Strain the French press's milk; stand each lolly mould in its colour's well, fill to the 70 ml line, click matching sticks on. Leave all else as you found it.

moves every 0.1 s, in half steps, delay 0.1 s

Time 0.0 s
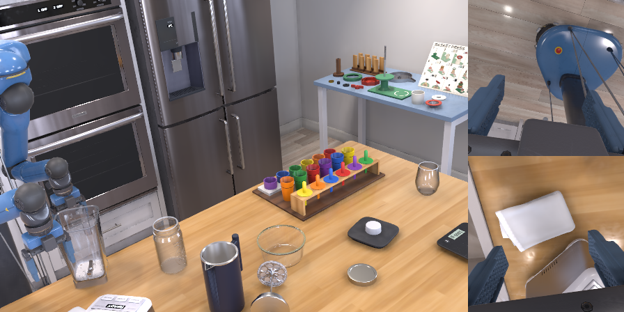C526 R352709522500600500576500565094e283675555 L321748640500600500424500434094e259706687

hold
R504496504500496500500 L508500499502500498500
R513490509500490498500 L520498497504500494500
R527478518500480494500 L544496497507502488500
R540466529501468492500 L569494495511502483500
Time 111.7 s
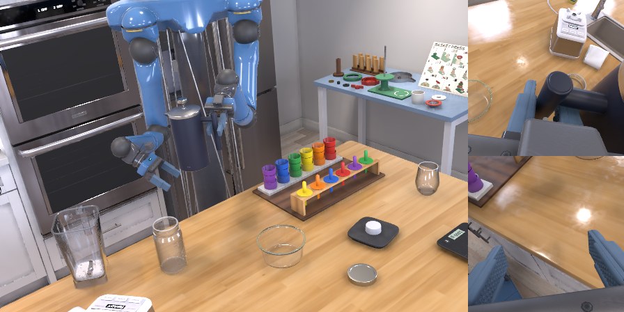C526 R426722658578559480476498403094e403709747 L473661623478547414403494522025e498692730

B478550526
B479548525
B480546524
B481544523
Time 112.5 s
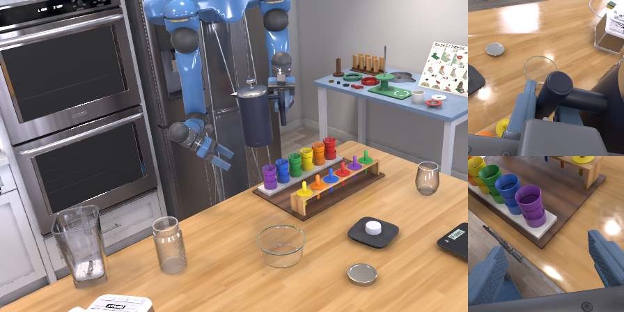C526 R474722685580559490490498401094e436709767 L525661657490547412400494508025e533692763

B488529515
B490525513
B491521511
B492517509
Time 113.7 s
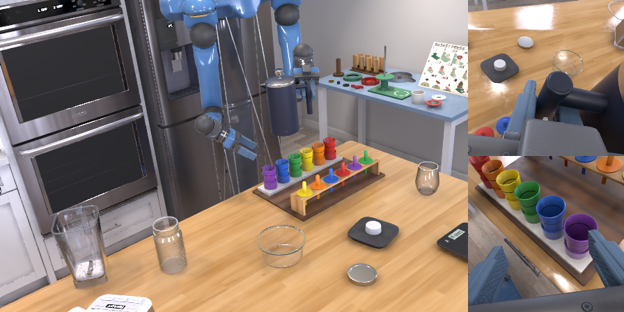C526 R496722701581559496497498400094e453709780 L549662675496547412400495501025e549692783

R502496504 L501492508
R500492494496502500500 L501500508
R499486484494504498500 L500510506
R500480476490504495500 L501522508499498508500
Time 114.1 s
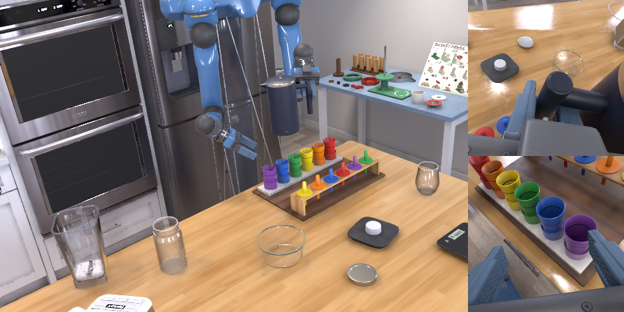C526 R497722700581559495496497400094e453709780 L550662676496547412400494501025e550692783

R502478474488506495500 L503532510
R502478472488506495500 L505544512500498506500
R502476472490506495500 L509552515500498504500
R502478476490506497500 L511554517500498500500
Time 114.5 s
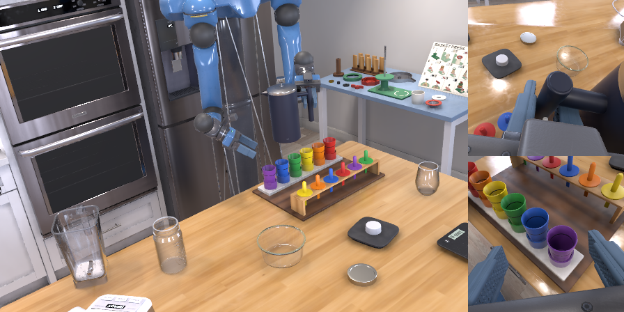C526 R497717694582555487492489401094e453709778 L551671677498547412400495500025e549696789

R501482484492504497500 L511552517498498494500
R501490492 L507544515499500488500
L505536512499502484500
L503522510499502480500
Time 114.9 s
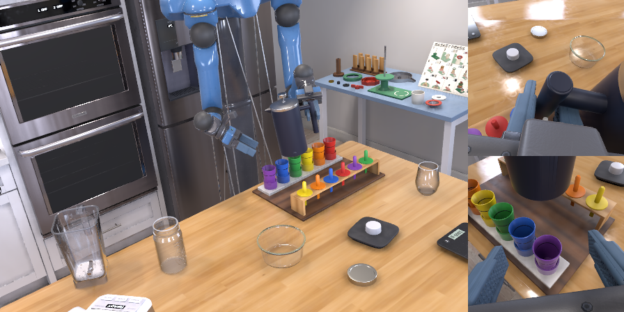C526 R497714689583553482489485402094e453708775 L554684679504547412400507498025e549701798

L503514508500502476500
L502506506500502472500
L498506506500502472500
L494504506500502472500
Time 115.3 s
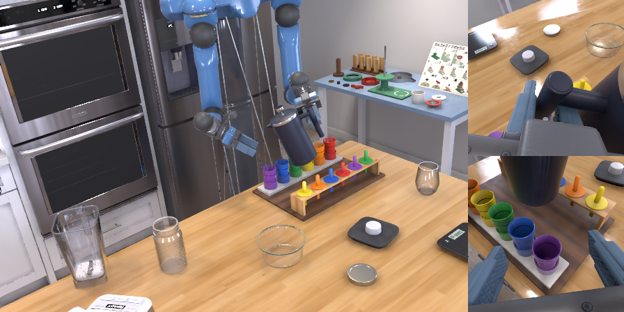C526 R497714689583553482489485402094e453708775 L555690680515545412405531500025e547702802

L492506505500502472500
L490508505500500472500
L486508505500500474500
L482506505500500474500
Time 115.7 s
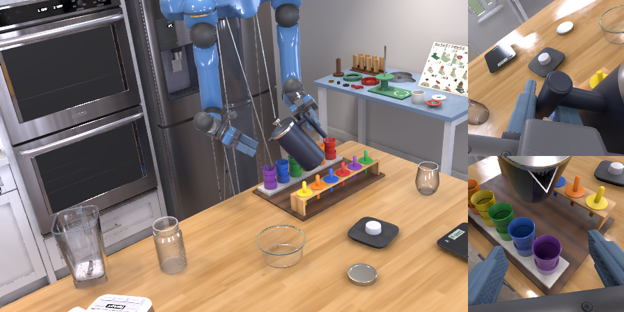C526 R497714689583553482489485402094e453708775 L554693680526539412417556500025e545703804

L482504505500500476500
L479504507500502478500
L479504507500502478500
L482504505499500480500
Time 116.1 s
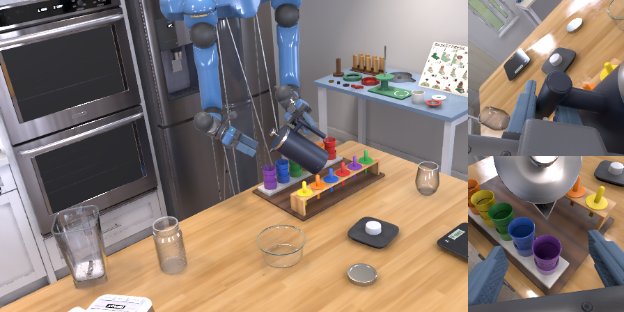C526 R497714689583553482489485402094e453708775 L550695680533532411431572500024e543704806

L484500505499500484500
L486498505501500488500
L488496505501500488500
L492494503499500490500
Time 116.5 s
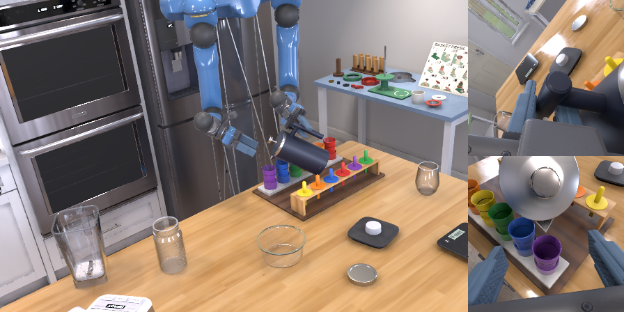C526 R497714689583553482489485402094e453708775 L547698680538527412442581500024e541704807

L496494504498500494500
L498494504500500496500
hold
L498492504498500498500
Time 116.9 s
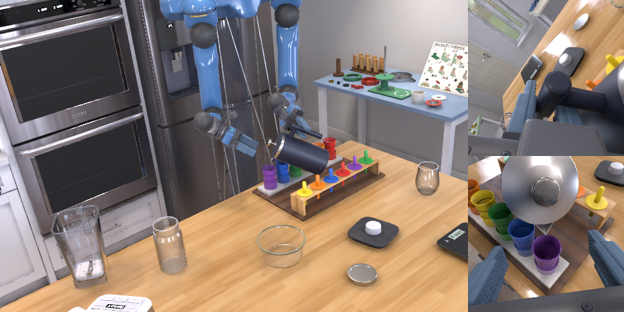C526 R497714689583553482489485402094e453708775 L546698680539525412447585501024e541704807

hold
hold
hold
hold
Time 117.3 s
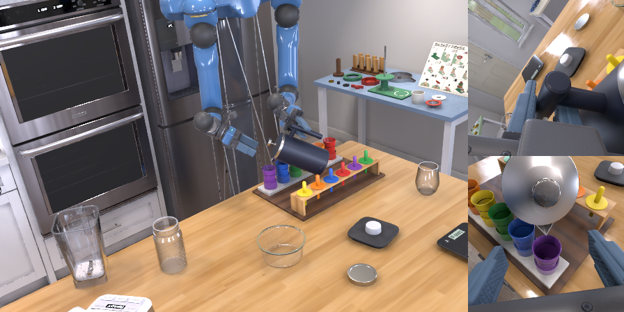C526 R497714689583553482489485402094e453708775 L546698680539525411447585500024e541704807

L498490506
hold
L498490506
hold
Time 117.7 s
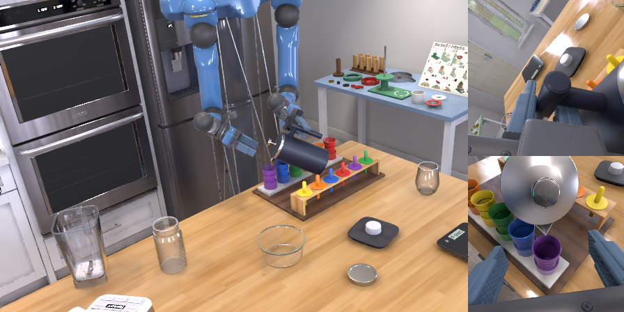C526 R497714689583553482489485402094e453708775 L546698680539525411447585500024e541704807

hold
hold
L496492504500500498500
L490492503500500496500
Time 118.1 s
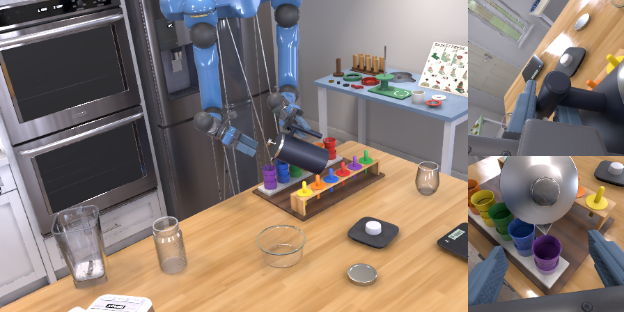C526 R497714689583553482489485402094e453708775 L546697680539525411447585500024e541704808

L484490503498500494500
L482490505499500492500
L486490505499500492500
L490490505498498494500
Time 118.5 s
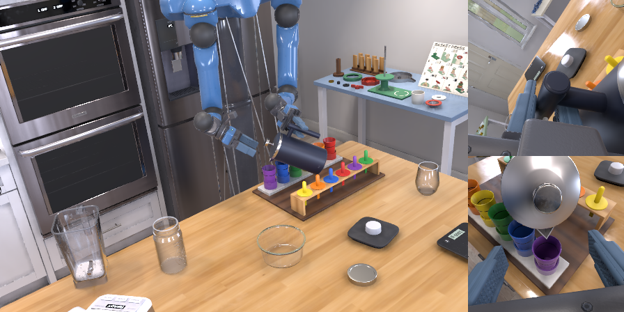C526 R497714689583553482489485402094e453708775 L543697680541523412451587500024e540704807

L493490508
L495492508500498498500
L498494506500498498500
L500492506498498498500
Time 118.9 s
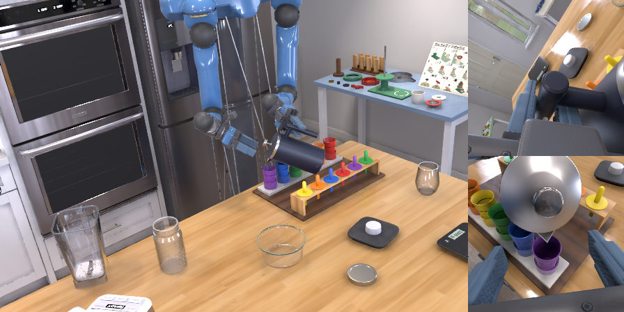C526 R497714689583553482489485402094e453708775 L541697681542522412454589500024e539704807

hold
hold
hold
L498494504
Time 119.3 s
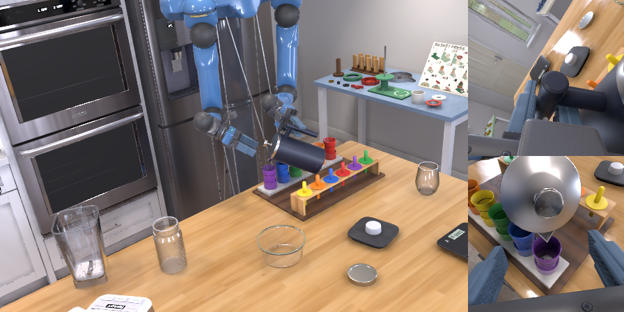C526 R497714689583553482489485402094e453708775 L542697681543521412454589499024e539704807

L500496504500498498500
L502496504
L502494504498500496500
hold
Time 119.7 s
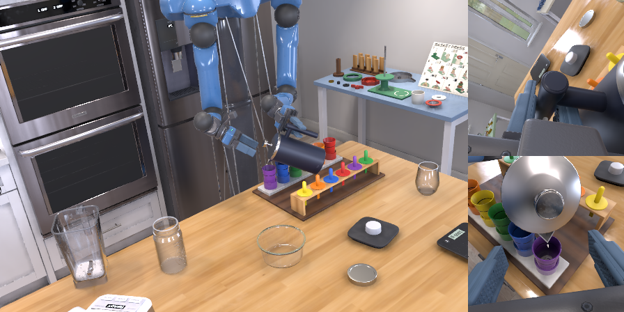C526 R497714689583553482489485402094e453708775 L542697681544521413455589499024e539704807

L498492504500500496500
L494488504500500496500
L494488504
L494490504498502496500
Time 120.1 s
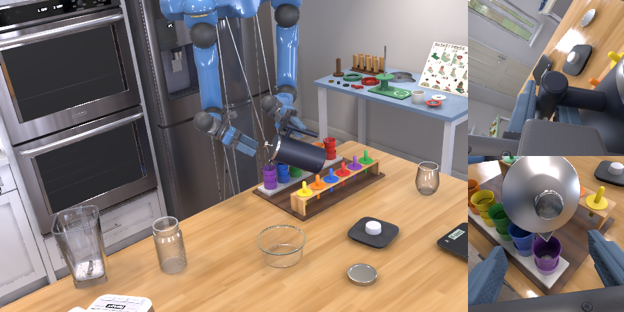C526 R497714689583553482489485402094e453708775 L542697681545520413457590499024e539704807

L494490502
L496490500500504496500
L496490498
L498490498500504498500
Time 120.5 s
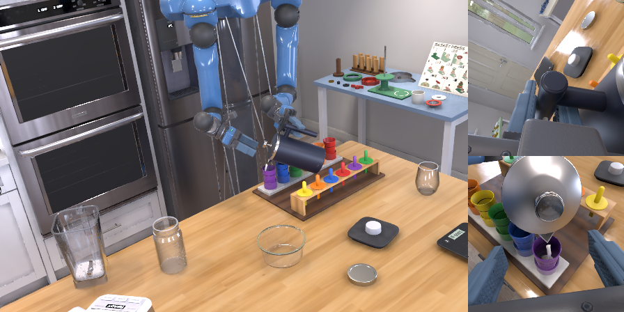C526 R497714689583553482489485402094e453708775 L541696681543519412459591500024e539704807

L496490500498506498500
L496492500
L498494500500502500500
L500492502500502500500
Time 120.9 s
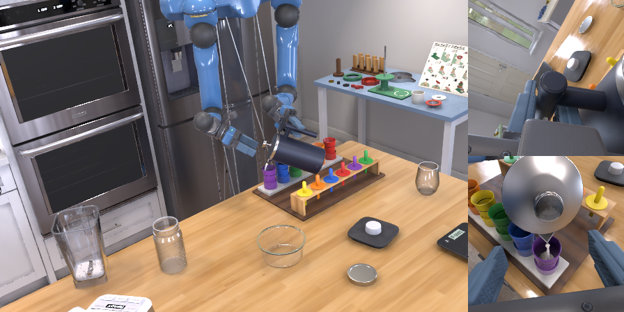C526 R497714689583553482489485402094e453708775 L540696679541518411460592501024e539704807

L500492504
hold
hold
hold
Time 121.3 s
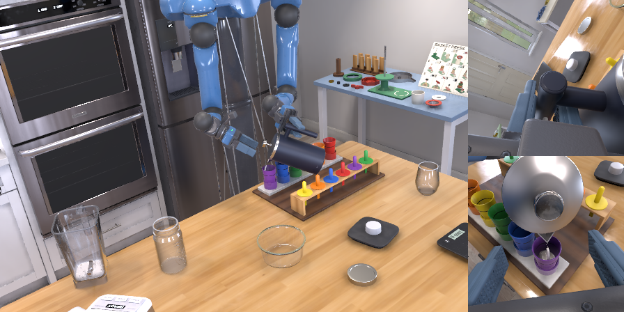C526 R497714689583553482489485402094e453708775 L541696679540519410460592501024e539704807

hold
hold
hold
hold
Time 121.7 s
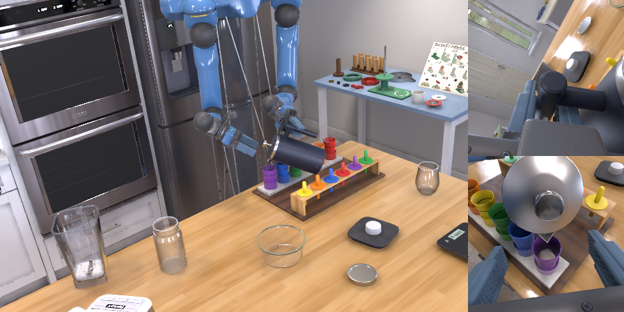C526 R497714689583553482489485402094e453708775 L540696679540519410460592502024e539704807

hold
hold
hold
hold
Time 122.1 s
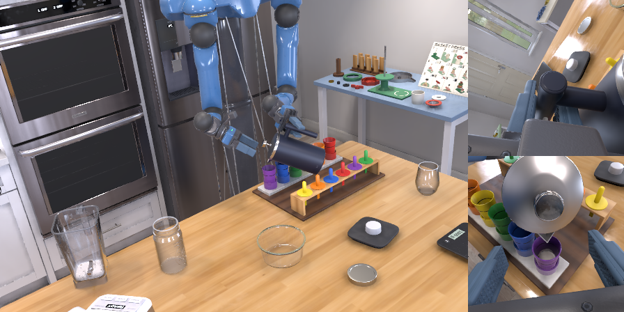C526 R497714689583553482489485402094e453708775 L540696679540519410460592502024e539704807

hold
hold
hold
L500492504498500498500
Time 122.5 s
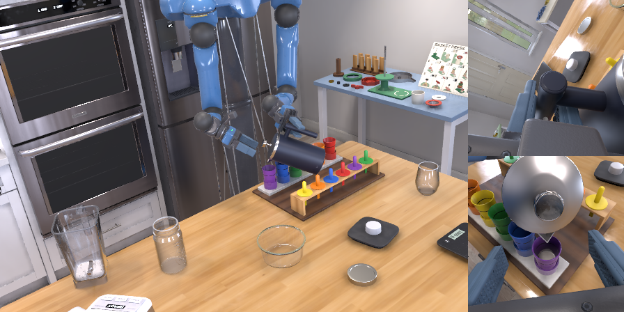C526 R497714689583553482489485402094e453708775 L540696679540519410460592502024e539704807

hold
L500494504500500496500
hold
hold
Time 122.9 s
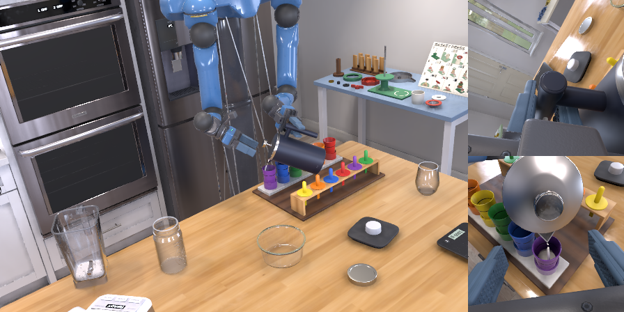C526 R497714689583553482489485402094e453708775 L541696679540518410461592502024e539704807

L498492504498500498500
L498492506498498496500
L499492508498496498500
L499492508500496498500
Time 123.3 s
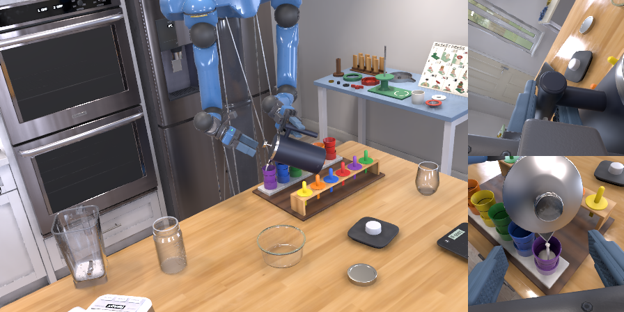C526 R497714689583553482489485402094e453708775 L541696680541517411463593501024e539704807

L497490508500496498500
L497492508498496498500
L499492508498496500500
L499494508
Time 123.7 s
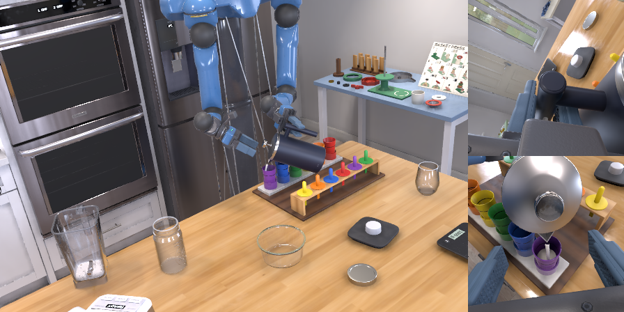C526 R497714689583553482489485402094e453708775 L541696680544517412463593500024e538704807

L500492506500498500500
hold
hold
L498492504498500498500
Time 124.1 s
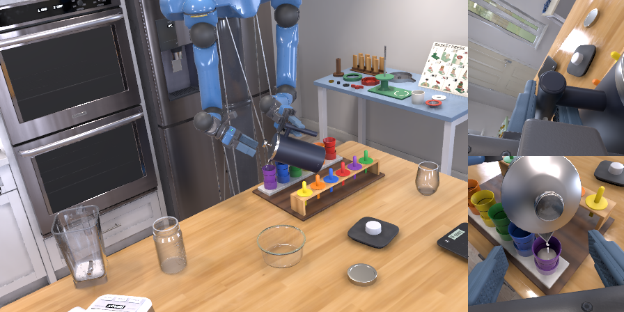C526 R497714689583553482489485402094e453708775 L541696681545518413463593500024e538704807

hold
hold
hold
hold
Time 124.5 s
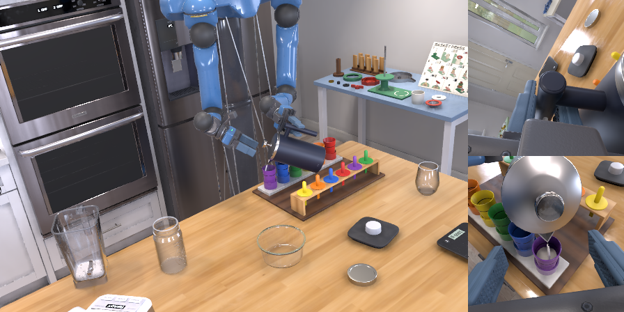C526 R497714689583553482489485402094e453708775 L541696681546517413463593499024e538704807

hold
hold
hold
hold
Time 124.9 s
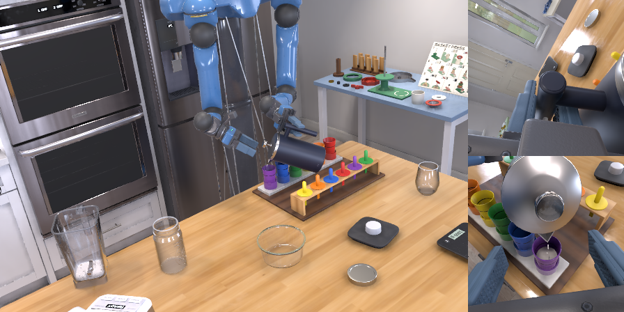C526 R497714689583553482489485402094e453708775 L541696681546517413463593499024e538704807

hold
hold
hold
L500494502
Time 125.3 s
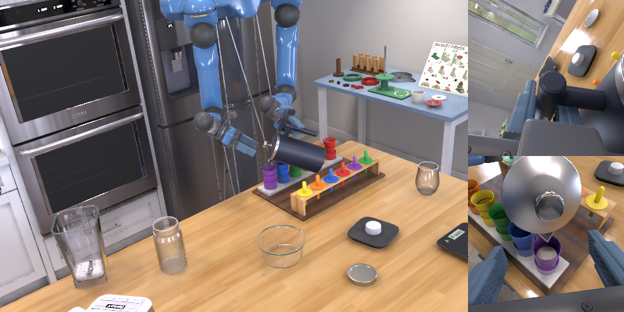C526 R497714689583553482489485402094e453708775 L541696681546517413463593499024e538704807

L500494502500502498500
L498492500500504498500
L498492500498504498500
L498492500498504498500
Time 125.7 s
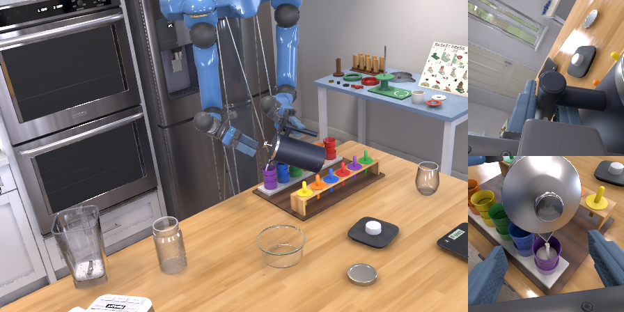C526 R497714689583553482489485402094e453708775 L541696680544517412464593500024e538704807

L498494500500504498500
hold
L498492500500504500500
hold
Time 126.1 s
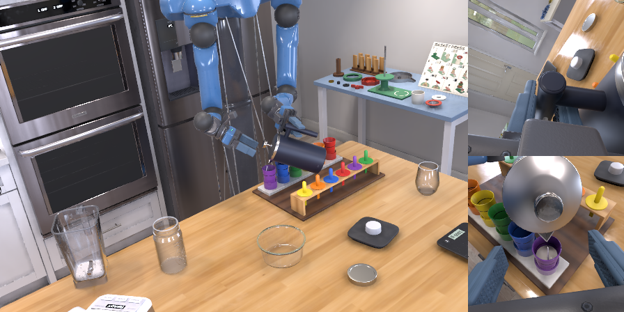C526 R497714689583553482489485402094e453708775 L541696680542517411464593501024e539704807

hold
hold
L498494504
hold
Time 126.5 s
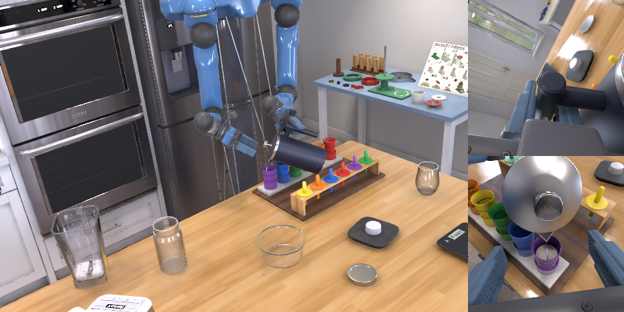C526 R497714689583553482489485402094e453708775 L541696679541517410464593502024e539704807

hold
hold
hold
L500492504
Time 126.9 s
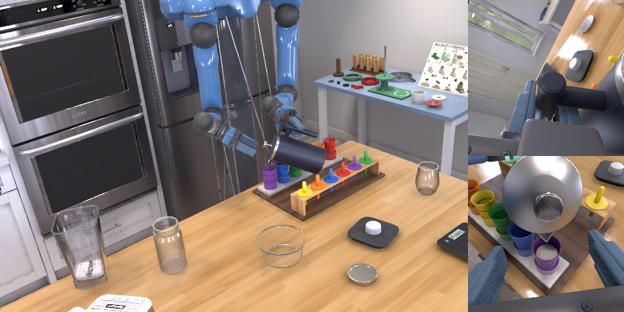C526 R497714689583553482489485402094e453708775 L541696679541517410464593502024e539704807

L502492506498498498500
L501494508498496498500
L499494510500494498500
L499492510500494500500
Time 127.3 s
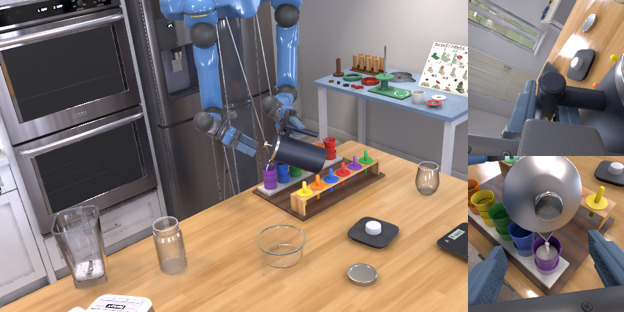C526 R497714689583553482489485402094e453708775 L541696680543517411465594501024e539704807

L499492508498496500500
L498492506
L498494506500498498500
L500494506500498500500
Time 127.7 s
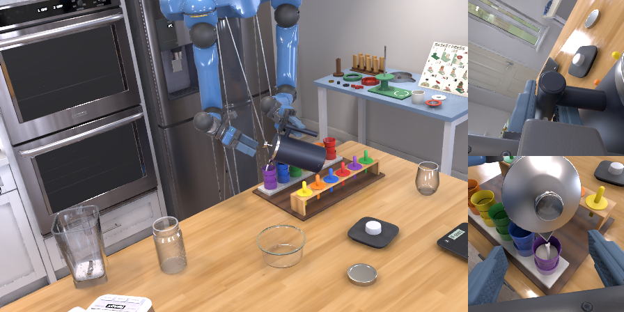C526 R497714689583553482489485402094e453708775 L541696681545517412464593499024e538704807

hold
hold
hold
hold
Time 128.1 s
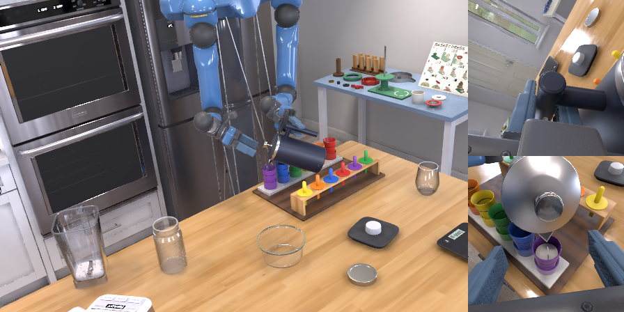C526 R497714689583553482489485402094e453708775 L541696681546517413464593499024e538704807

hold
hold
L502496504498500502500
L506498504498500504500
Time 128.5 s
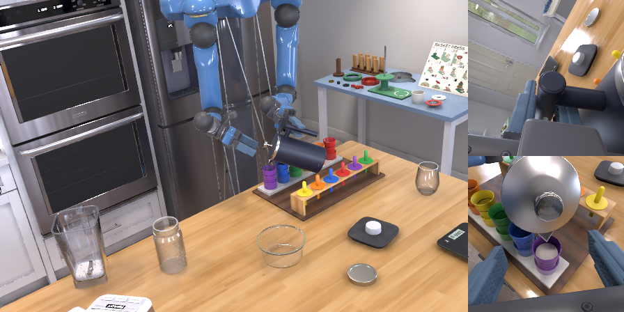C526 R497714689583553482489485402094e453708775 L541696681546517413464593499024e538704807

R502496506 L512504507499500508500
R507496509498500500500 L519506509499500510500
R517498515 L527504514499502508500
R526498524 L535498521500504506500
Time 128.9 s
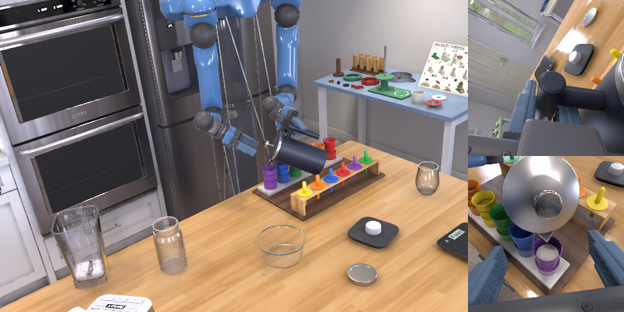C526 R498714690583553482489484402094e453708776 L544698682544519413458591499024e540704808

R532498528 L540496527500504502500
R534498529 L542494529498504498500
R534498531 L536490527498504498500
R532498526 L526488522500504498500
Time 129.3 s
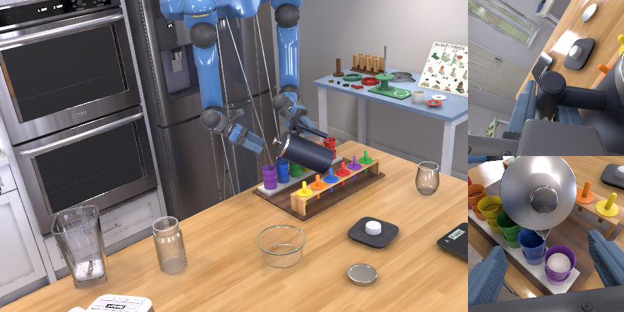C526 R505714694583553482489484402094e453709781 L553699686541520411456590501024e543706815

R523498520 L509484515500502494500
R513498513 L497482508499500490500
R505498508 L488482505497500490500
L488484503499500492500
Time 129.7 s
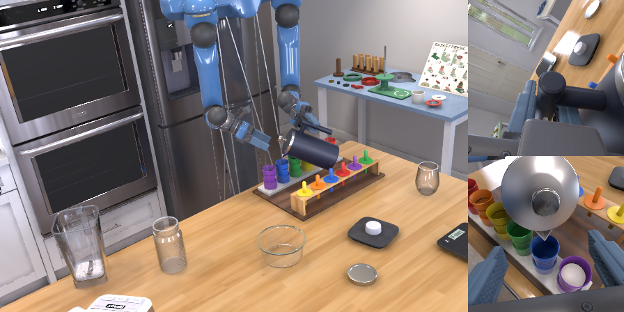C526 R511714699583553482489484402094e453709785 L556697689540519410460592502024e545707818

L492488503500500494500
L496488504
R498498504500502500500 L496490504498502498500
hold
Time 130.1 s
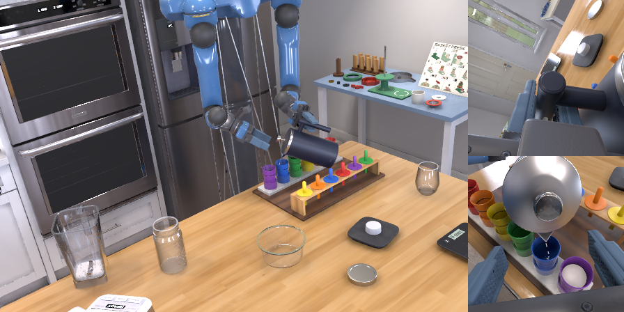C526 R511714699583553482489484402094e453709785 L555696689541517410464593502024e544707818

L496492504498500498500
R500498502 L496492504
L496490504500500496500
L496490504
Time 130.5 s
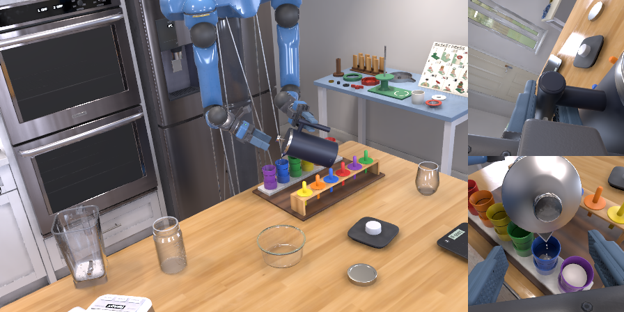C526 R511714699583553481488484402094e453709785 L554696689540516410465594501024e544707818

L496490504498500496500
hold
L498492504
L496492504500500498500
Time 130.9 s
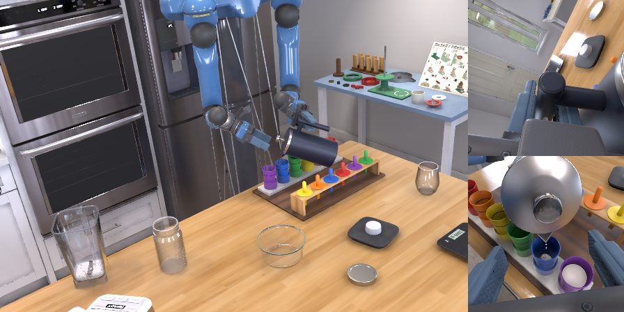C526 R511714699583553481488484402094e453709785 L554695689541515410467594501024e544707818

L496490504498498498500
L498490504498498498500
L498492506
L498492506500498498500
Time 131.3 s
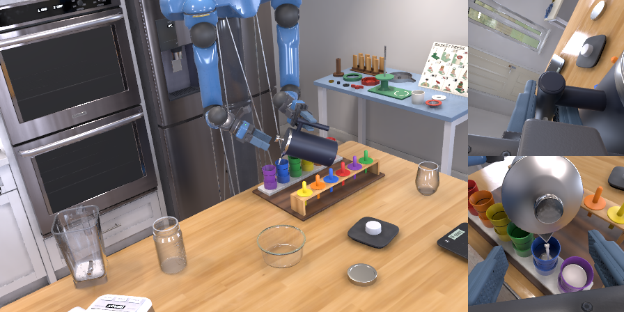C526 R511714699583553481488484402094e453709785 L553695689542515410468595501024e544707818

L498492506
L498492506498498498500
L499494508498496498500
hold
